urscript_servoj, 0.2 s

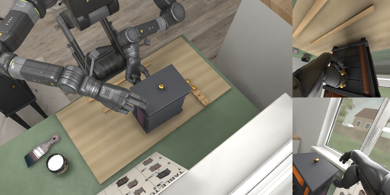R joints 97 58 -85 94 93 -26 17, 619 -189 1088, 35 50 -79, 79 29 53, 60, tips 15 9 125, 24 84 125, 7 84 126, -10 40 66, -22 39 59. L joints 55 9 -70 107 1 -78 -87, 533 -71 935, 100 -2 5, -4 50 87, 18, tips 20 -30 124, 24 -64 126, 6 -61 125, -10 -43 56, -22 -42 51. Torso joints 256. Base. Camera 925 -383 1887, -34 26 -90, 59 80 1
servoj([1.6968, 1.0107, -1.4874, 1.6468, 1.6286, -0.4453, 0.2922]) # right
rq_move(95) # right
set_thumb([0.015, 0.009, 0.125]) # right
set_index([0.024, 0.084, 0.125]) # right
set_middle([0.007, 0.084, 0.126]) # right
set_ring([-0.010, 0.040, 0.066]) # right
set_little([-0.022, 0.039, 0.059]) # right
servoj([0.9540, 0.1614, -1.2208, 1.8679, 0.0153, -1.3627, -1.5134]) # left
rq_move(209) # left
set_thumb([0.020, -0.030, 0.124]) # left
set_index([0.024, -0.064, 0.126]) # left
set_middle([0.006, -0.061, 0.125]) # left
set_ring([-0.010, -0.043, 0.056]) # left
set_little([-0.022, -0.042, 0.051]) # left
set_torso([0.256])
set_base([0.000, 0.000, 0.0000])

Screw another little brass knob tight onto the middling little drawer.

servoj([1.6955, 1.0112, -1.4864, 1.6455, 1.6316, -0.4453, 0.2888]) # right
set_thumb([0.014, 0.009, 0.125]) # right
set_index([0.024, 0.085, 0.125]) # right
set_little([-0.021, 0.039, 0.059]) # right
servoj([0.8479, 0.2129, -1.1407, 1.9128, -0.0370, -1.1499, -1.3498]) # left
rq_move(210) # left
set_thumb([0.020, -0.030, 0.123]) # left
set_little([-0.021, -0.042, 0.051]) # left
set_base([0.000, 0.000, 0.0003])
